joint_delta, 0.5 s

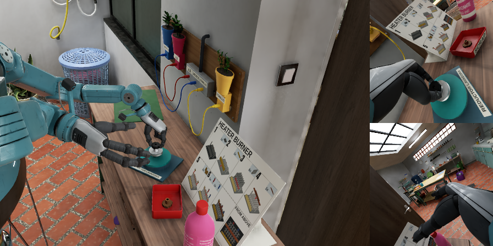R joints 124 20 -115 132 -141 112 30, 508 -108 449, 92 30 -25, 31 -95 -3, 96, tips 15 -12 123, 21 106 124, 4 106 125. L joints 29 42 -20 87 51 -60 -9, 543 343 102, 0 0 -100, -94 35 0, 15, tips 16 -25 124, 15 -65 125, 7 -44 63. Torso joints 328. Base. Camera 559 -697 877, 7 84 -54, 100 -6 5

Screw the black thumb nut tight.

L520506490467573498391485t502466487i506532485m500500500 B500500500
